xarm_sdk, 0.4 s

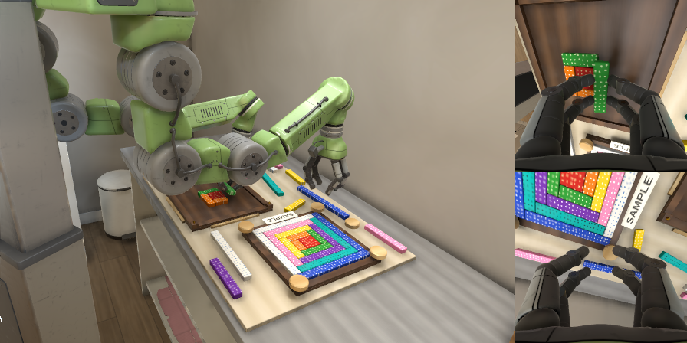R 516 -364 131, 0 -1 -100, 13 99 -1, 33, tips 18 -25 147, 18 25 147, -18 25 146, -18 -25 147. L 461 -73 63, -22 11 -97, 86 -44 -25, 16, tips 18 16 146, 18 -17 145, -18 -17 145, -18 16 146. Base. Camera -375 -681 594, 78 47 -42, 53 -84 5
right.set_servo_cartesian([515.6, -364.1, 130.9, -179.6, -0.1, 172.4])
right.set_gripper_position(224)
right.move_thumb(18.4, -24.7, 147.0)
right.move_index(18.4, 24.6, 146.7)
right.move_middle(-18.4, 25.0, 146.2)
right.move_ring(-18.4, -24.8, 146.5)
left.set_servo_cartesian([461.2, -73.3, 62.7, -165.7, 0.1, 62.8])
left.set_gripper_position(110)
left.move_thumb(18.4, 15.7, 146.0)
left.move_index(18.4, -16.6, 145.5)
left.move_middle(-18.4, -16.8, 145.5)
left.move_ring(-18.4, 15.6, 145.7)
base.move(0.0, 0.0, 0.0)

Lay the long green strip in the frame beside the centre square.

right.set_servo_cartesian([548.9, -274.6, 62.6, -180.1, -0.1, 172.4])
right.set_gripper_position(223)
right.move_index(18.4, 24.5, 146.8)
right.move_middle(-18.4, 24.4, 146.1)
right.move_ring(-18.4, -25.3, 146.5)
left.set_servo_cartesian([468.1, -71.3, 53.9, -165.9, -0.1, 62.8])
left.set_gripper_position(11)
left.move_thumb(18.4, 5.4, 142.2)
left.move_index(18.4, -1.3, 139.9)
left.move_middle(-18.4, -2.6, 140.3)
left.move_ring(-18.4, 1.0, 139.7)
base.move(0.2, -0.2, 0.0)
